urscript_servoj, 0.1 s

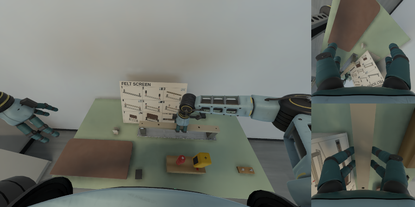R joints 84 38 -109 106 -102 69 72, 420 -121 107, 0 0 -100, -100 1 0, 29, tips 19 -23 130, 19 23 131, -19 22 130, -19 -23 131. L joints 116 115 -98 127 -82 101 50, 302 430 312, 10 -14 -98, 82 58 0, 112, tips 19 66 131, 19 -66 131, -19 -66 131, -19 66 131. Torso joints 764. Base. Camera 129 5 679, 63 3 -78, 5 -100 0
servoj([1.4671, 0.6564, -1.9058, 1.8568, -1.7781, 1.2107, 1.2583]) # right
rq_move(188) # right
set_thumb([0.019, -0.023, 0.130]) # right
set_index([0.019, 0.023, 0.131]) # right
set_middle([-0.019, 0.022, 0.130]) # right
set_ring([-0.019, -0.023, 0.131]) # right
servoj([2.0232, 2.0099, -1.7056, 2.2163, -1.4356, 1.7669, 0.8711]) # left
rq_move(0) # left
set_thumb([0.019, 0.066, 0.131]) # left
set_index([0.019, -0.066, 0.131]) # left
set_middle([-0.019, -0.066, 0.131]) # left
set_ring([-0.019, 0.066, 0.131]) # left
set_torso([0.764])
set_base([0.000, 0.000, 0.0000])

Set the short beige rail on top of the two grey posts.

servoj([1.4687, 0.6492, -1.9044, 1.8600, -1.7802, 1.2153, 1.2658]) # right
rq_move(221) # right
set_thumb([0.019, -0.001, 0.122]) # right
set_index([0.019, -0.012, 0.113]) # right
set_middle([-0.019, -0.012, 0.113]) # right
set_ring([-0.019, 0.012, 0.113]) # right
servoj([2.0228, 2.0112, -1.7064, 2.2162, -1.4364, 1.7659, 0.8696]) # left
set_base([0.000, 0.000, 0.0002])
